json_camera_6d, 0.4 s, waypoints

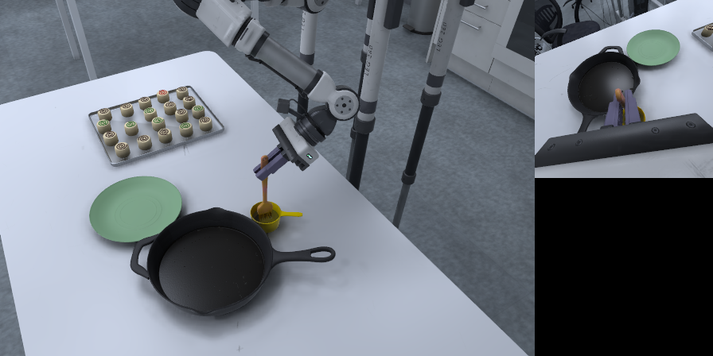R -13 -13 998, -74 63 23, -33 -65 69, 6. Base. Camera 1590, 0 -73 -68
{"arm": {"position": [-0.013, -0.013, 0.998], "rotation": [-0.584, -0.431, -0.688, -0.332, -0.647, 0.687], "gripper": 0.006}, "base": [0.000, 0.000, 0.000]}

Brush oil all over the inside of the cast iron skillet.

{"arm": {"position": [-0.070, -0.046, 0.949], "rotation": [-0.585, -0.431, -0.687, -0.332, -0.646, 0.688], "gripper": 0.000}, "base": [0.000, 0.000, 0.000]}
